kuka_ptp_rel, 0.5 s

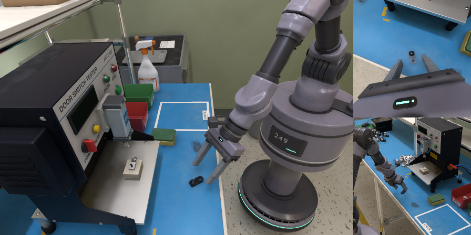R joints 3 32 115 -75 12 -107, 572 -77 47, 48 -20 -85, -20 -97 11, 63. Torso joints 22. Camera 887 203 584, -49 -62 -61, -76 65 -5

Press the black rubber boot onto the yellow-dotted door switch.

PTP_REL {A1 -8.75, A2 5.34, A3 -8.65, A4 2.31, A5 24.68, A6 5.19}
